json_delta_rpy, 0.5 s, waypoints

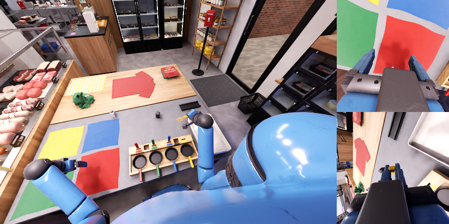R 496 -335 212, 73 -9 -68, -64 -44 -63, 15. L 451 412 118, 26 0 -97, 0 -100 0, 94. Base. Camera 102 -28 820, 60 -23 -77, -36 -93 0

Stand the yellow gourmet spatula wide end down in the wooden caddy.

{"right": {"position": {"x": -51.5, "y": 39.6, "z": -6.6}, "rotation": {"roll": -24.0, "pitch": 8.5, "yaw": 22.7}, "grip": 0.00}, "left": {"position": {"x": 0.0, "y": 0.1, "z": -0.1}}, "base": {"forward": 0.0, "left": 0.1, "turn_left": 0.0}}
